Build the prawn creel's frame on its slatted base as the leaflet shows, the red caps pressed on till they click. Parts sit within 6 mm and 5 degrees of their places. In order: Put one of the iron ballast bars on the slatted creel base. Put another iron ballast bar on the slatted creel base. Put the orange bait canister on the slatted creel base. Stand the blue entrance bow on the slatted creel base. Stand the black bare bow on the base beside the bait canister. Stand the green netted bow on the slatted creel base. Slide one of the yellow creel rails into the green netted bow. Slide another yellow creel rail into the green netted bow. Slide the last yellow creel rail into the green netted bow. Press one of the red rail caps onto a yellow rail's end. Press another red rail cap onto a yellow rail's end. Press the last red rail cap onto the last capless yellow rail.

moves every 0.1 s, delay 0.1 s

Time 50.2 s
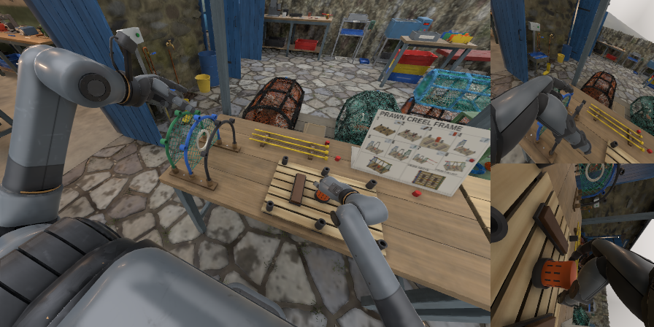C548 R583643347542571556427490568049t517501624i527590625m506544569r487541562e583618217 L456554360572562532545494411071t517513622i529395624m506456575r487460567e388587277

Rm500500505
Rr500500502
hold
Rm500500501
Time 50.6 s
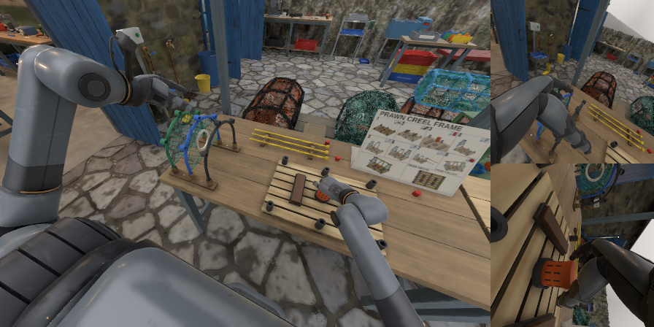C548 R583643347542571556427490568051t516500624i528592625m506544575r487540566e583618217 L456554360572562532545494411071t517513622i529395624m506456575r487460567e388587277

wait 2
R498496497
R495491493
R494485487500500501500
R494479482501501502500
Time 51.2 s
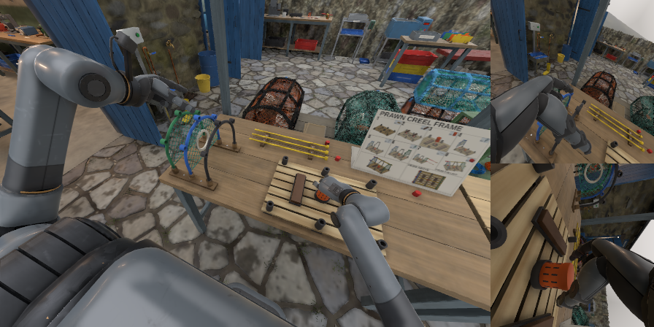C548 R582640345542571556427489568051t516500624i528592625m506544575r487540566e583618215 L456555360572562532545494411071t517513622i529395624m506456575r487460567e388587277

R507478476503505504500
R523479471506509507500
R533481469507511509500
R538482468507511510500e493497465
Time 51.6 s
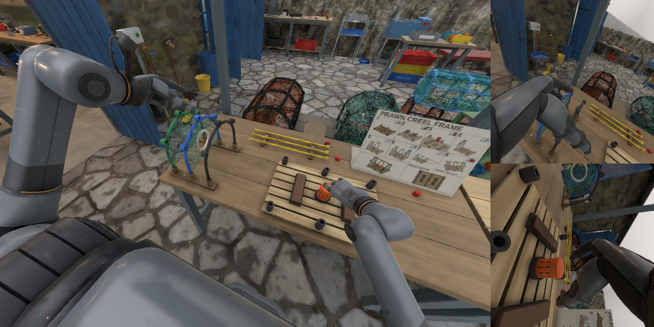C548 R587631333541571557435479573052t516500624i528592625m506544575r487540566e582618205 L456555360572562532545494411071t517513622i529395624m506456575r487460567e388587277

R539483469507511510500e492496468
R539484470507512509500e493495470
R539484471507512509500e494494473
R539485471507512509500
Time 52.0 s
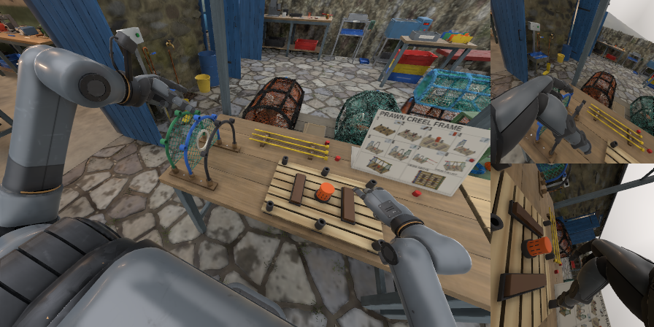C548 R606622318540571558455460580052t516500624i528592625m506544575r487540566e579615187 L456554360572562532545494411071t517513622i529395624m506456575r487460567e388587277

R540485471506512508500
R540485471506511508500
R540484471506511508500
R539484471505511509500e495495487
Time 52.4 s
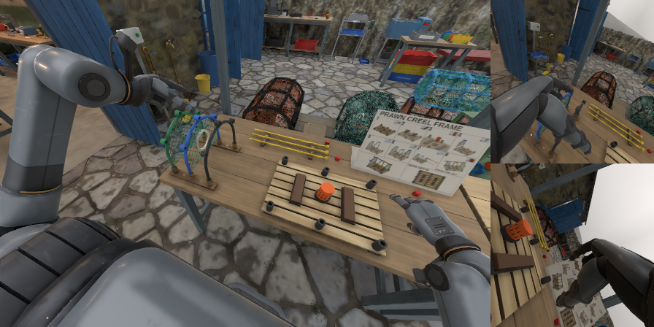C548 R622616307541571558473449582052t516500624i528592625m506544575r487540566e578613180 L456554360572562532545494411071t517513622i529395624m506456575r487460567e388587277

R538483470505511509500e494496489
R537483470505512508500e495496490
R536481469505512508500e495497491
R535479468505512509500
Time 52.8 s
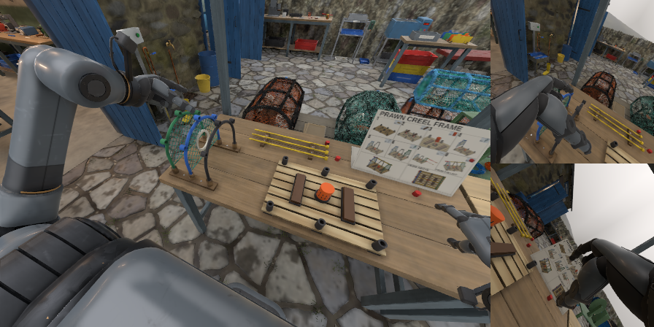C548 R640607292541572556497440580052t516500624i528592625m506544575r487540566e576610173 L456555360572562532545494411071t517513622i529395624m506456575r487460567e388587277

R531476466505513509500
R527474465505513509500
R522472465506513509500
R517470464506513509500
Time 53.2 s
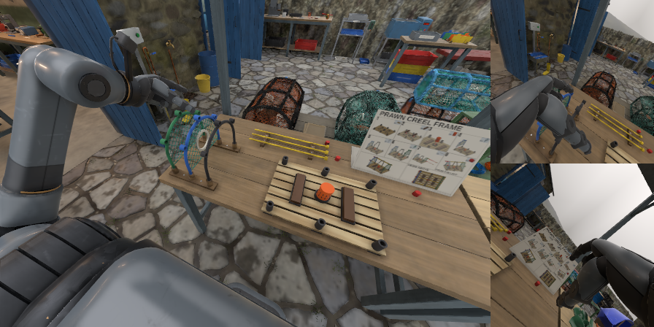C548 R652598278541573555518435574052t516500624i528592625m506544575r487540566e574609171 L456555360572562532545494411071t517513622i529395624m506456575r487460567e388587277

R512469465505512509500
R507470468505512509500
R504477476504509506500
R502485485503506504500
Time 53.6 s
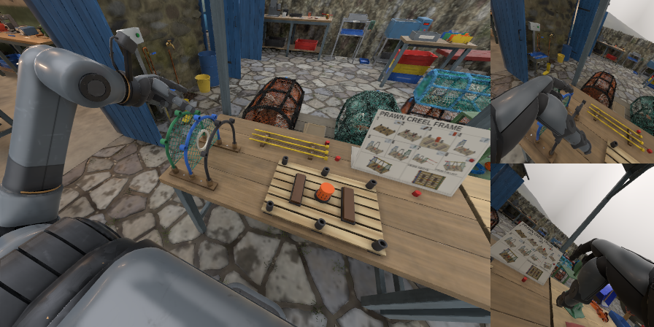C548 R656585264540574554540433563052t516500624i528592625m506544575r487540566e571610170 L456554360572562532545494411071t517513622i529395624m506456575r487460567e388587277

R501493493
R500498498
hold
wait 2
L502500499500501499500
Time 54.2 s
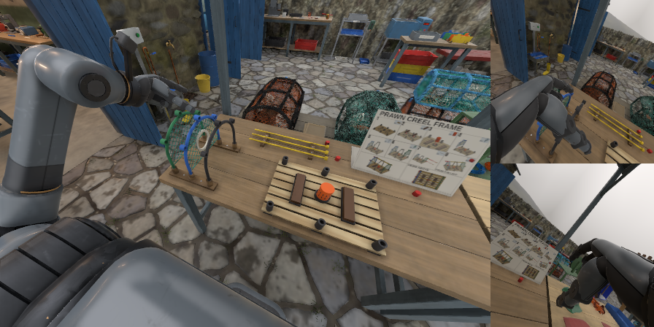C548 R656582261540574553543433560052t516500624i528592625m506544575r487540566e570610170 L456554360572562532545494411071t517513622i529395624m506456575r487460567e388587277

L505499498499502498500
L508499496498503496500e499498500
L512498494498505494500e497497497
L515497491497506492500e498498497
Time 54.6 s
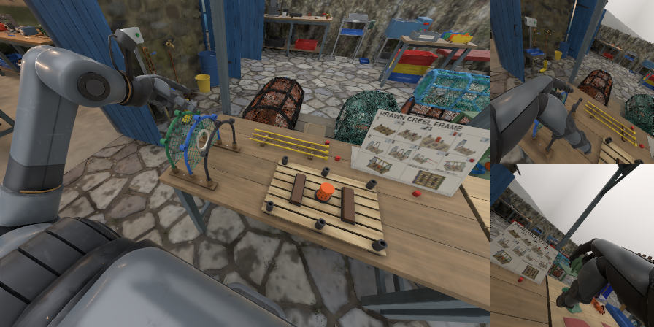C548 R656582261540574553543433560052t516500624i528592625m506544575r487540566e570610170 L458554359576559528541491409071t517513622i529395624m506456575r487460567e387587277

L518496488496507490500e499499498
L520495486495509489500e498499497
L521493485494510486500e498498497
L522489483493510484500e497497496
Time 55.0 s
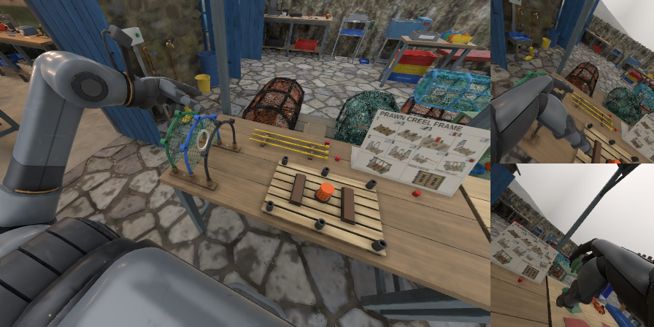C548 R656582261540574553543433560052t516500624i528592625m506544575r487540566e570610170 L468551352588545513525477406071t517513622i529395624m506456575r487460567e386586276

L522486481491510482500e497497497
L521483480489511479500e497497496
L518479481487511477500e497497496
L515475482484510476500e497496497
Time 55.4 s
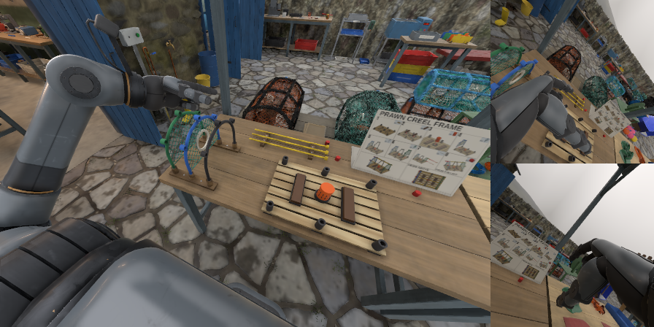C548 R656582261540574553543433560052t516500624i528592625m506544575r487540566e570610170 L478542343598517493500458409071t517513622i529395624m506456575r487460567e385584274

L511472485482509474500e497496496
L506470490480508472500e497496494
L500468496477506471500e497496494
L494468503474505470500e497496495
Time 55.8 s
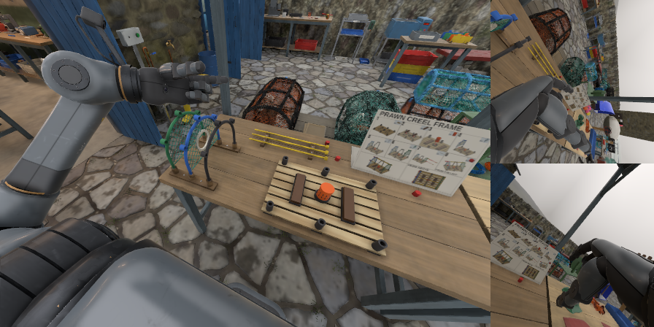C548 R656582261540574553543433560052t516500624i528592625m506544575r487540566e570610170 L481530338596478483473441424071t517513622i529395624m506456575r487460567e384582273

L488469511471504469500e497495495
L483473521469502469500e497495495
L478479531466500469500e497495495
L473488539464499470500e497495495
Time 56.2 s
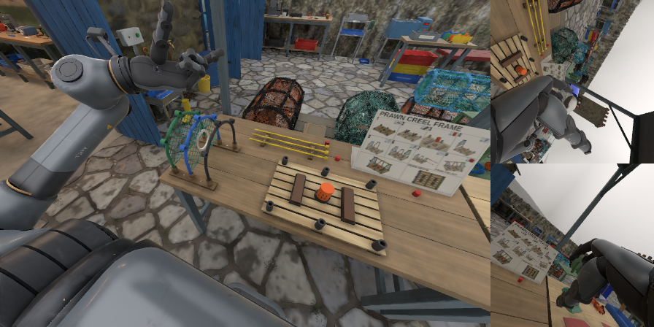C548 R656582261540574553543433560052t516500624i528592625m506544575r487540566e570610170 L474515345574433499440434456071t517513622i529395624m506456575r487460567e382579271

L470500547461498470500e497494496
L467512552459496471500e497494495
L466526555457495472500e497494495
L467541554456494474500e497493496
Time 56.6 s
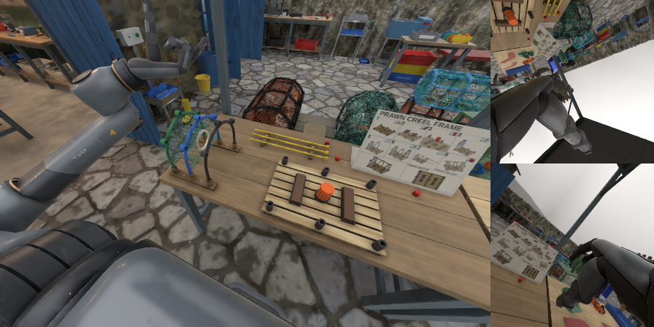C548 R656582261540574553543433560052t516500624i528592625m506544575r487540566e570610170 L459517368539421547414450489071t517513622i529395624m506456575r487460567e381576269

L469556550455493475500e497493495
L470568543454493476500e497493495
L474578534453493478500e497493495
L478585524453492479500e497494496
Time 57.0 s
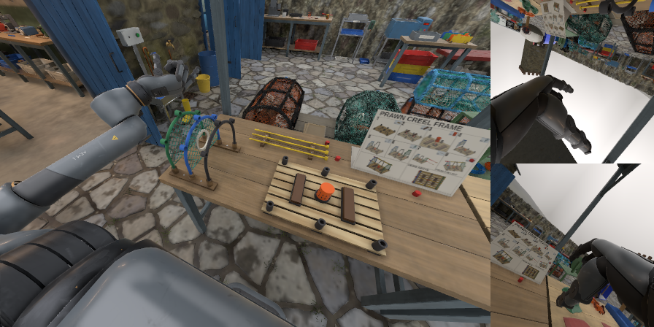C548 R656582261540574553543433560052t516500624i528592625m506544575r487540566e570610170 L445544390509462592401484504071t517513622i529395624m506456575r487460567e379573267

L479567519461491484500
L480518521478491495500e501496512
L483475524490493503500e504499522
L490461519494497505500e505500523
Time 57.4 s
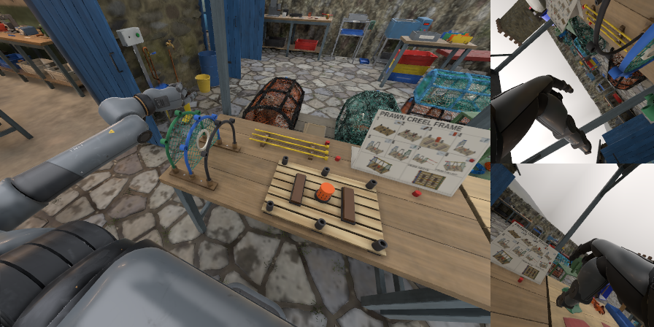C548 R657582261540574553543433560052t516500624i528592625m506544575r487540566e570610170 L434562402493508599400500493071t517513622i529395624m506456575r487460567e380570272

L498460509495501504500e506499523
L502464502494505503500e505497520
L498495500486506499500e504499514
L493529499477505495500e504502510
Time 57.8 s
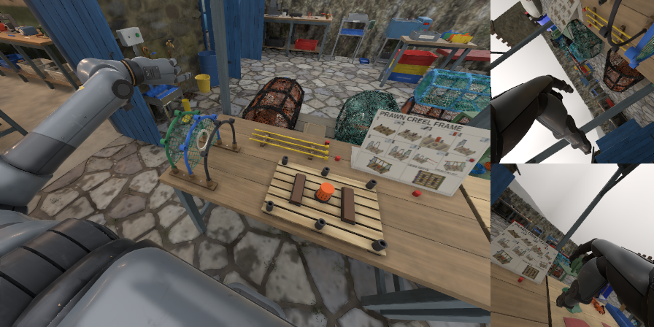C548 R656582261540574553543433560052t516500624i528592625m506544575r487540566e570610170 L434549404497516599400496498071t517513622i529395624m506456575r487460567e381570278

L493544496473505492500
L497541492475507491500
L502533488478508491500
L504526485481508492500
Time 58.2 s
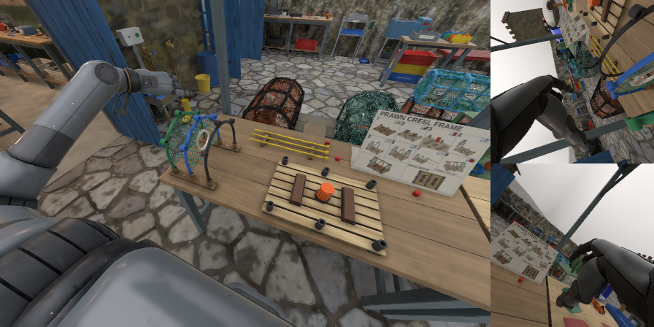C548 R657582261540574553543433560052t516500624i528592625m506544575r487540566e570610170 L433568401511550586401509507071t517513622i529395624m506456575r487460567e383571282

L505519485484508493500
L505514486486508493500e501499504
L505510488488507494500
L504507490491506495500
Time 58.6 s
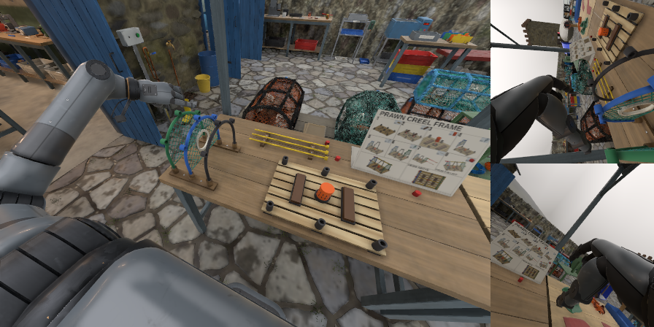C548 R656582261540574553543433560052t516500624i528592625m506544575r487540566e570610170 L436576394527567570404522516071t517513622i529395624m506456575r487460567e384573283

L503504492494505496500
L502503494496503497500
L501502496
L500501498499501500500
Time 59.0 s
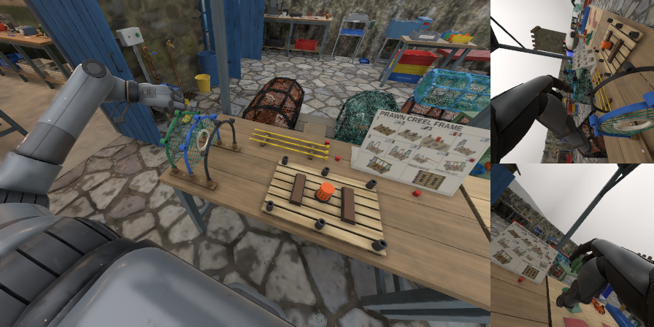C548 R656582261540574553543433560052t516500624i528592625m506544575r487540566e570610170 L437578390535570562406529519071t517513622i529395624m506456575r487460567e384574284

L500500500
hold
hold
L502503502t500497501i499508502
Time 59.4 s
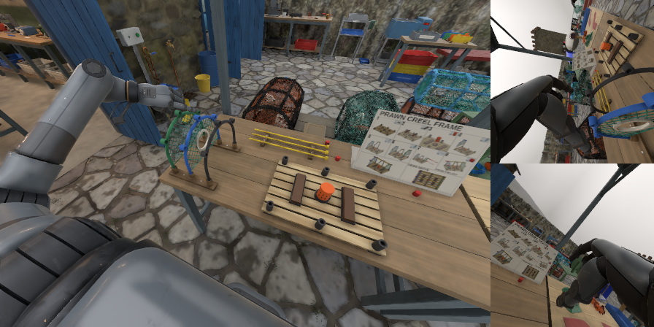C548 R656582261540574553543433560052t516500624i528592625m506544575r487540566e570610170 L437578390535571562406529520071t517513622i529395624m506456575r487460567e384574285

L504507506t500492502i499513502
L507514512t500488502i499515501e504500508
L510520518500499499500t500490501i499511500e506501512
L511522520t500489500i499510500
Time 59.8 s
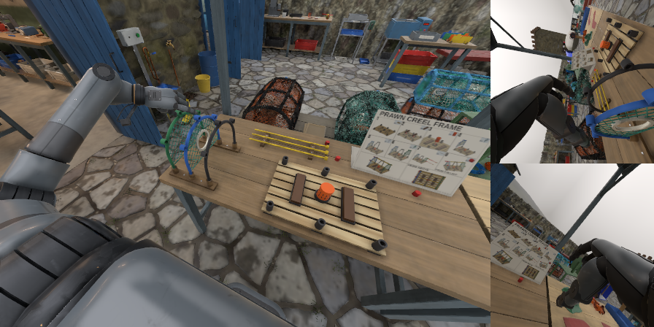C548 R656582261540574553543433560052t516500624i528592625m506544575r487540566e570610170 L440583394535571562406529520053t517503624i528410625m506456575r487460567e386574287

L511521518500500500500t500491500i499510500
L508515513t500490500i500504500
L505509508t500491500i500504500
L502504503t500490499i499511498m500500499r500500499
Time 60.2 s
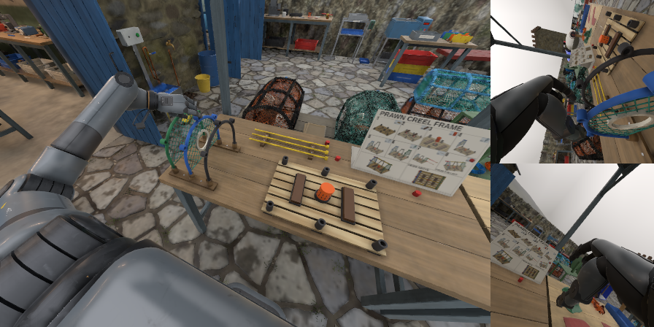C548 R656582261540574553543433560052t516500624i528592625m506544575r487540566e570610170 L444591401535571561406530520037t517491624i527419625m506456575r487460567e389576293

Lt500503500i500502500m500500499
L500500500t499500500m500500501
Lt499500500m500500501
Lt500497500r500500501
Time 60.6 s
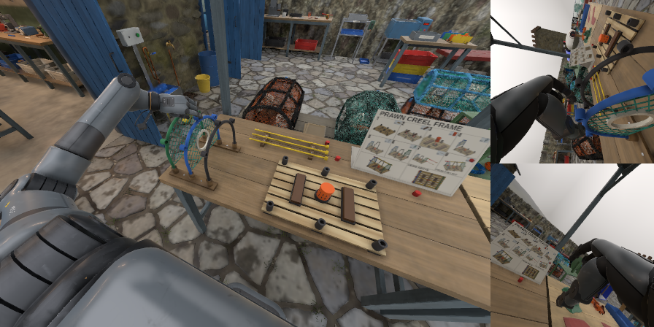C548 R656582261540574553543433560052t516500624i528592625m506544575r487540566e570610170 L444592402535571561406529519032t516487624i526422625m506456575r487460566e390576294

hold
hold
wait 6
L502503504t500495500i499506500
L504507508
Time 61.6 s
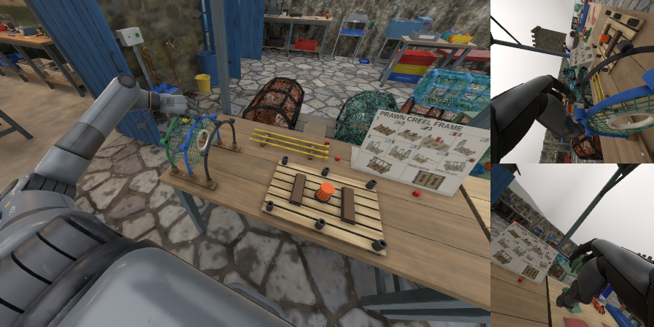C548 R656582261540574553543433560052t516500624i528592625m506544575r487540566e570610170 L444592402535571561406529519029t517485624i526423625m506456575r487460567e391577295

L505508509501500501500t500495500i499506500
L505507509t500495500i499506500
L503504505t500496500i499506500
Lt500495500i499507500
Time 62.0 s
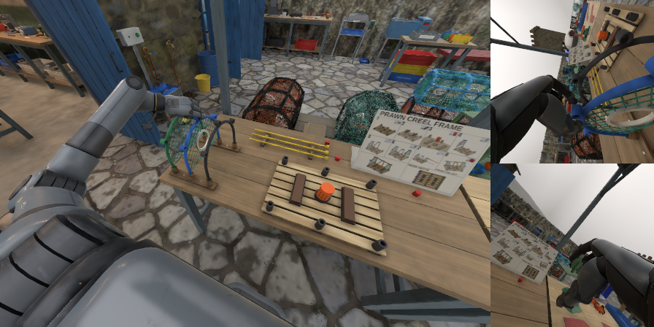C548 R656582261540574553543433560052t516500624i528592625m506544575r487540566e570610170 L446595406535571562406529520018t517479624i525431625m506456575r487460567e393578297

Lt500495500i499507500
Lt500494500i499507500
L500500500t500494499i499507499
Lt500494499i499507499
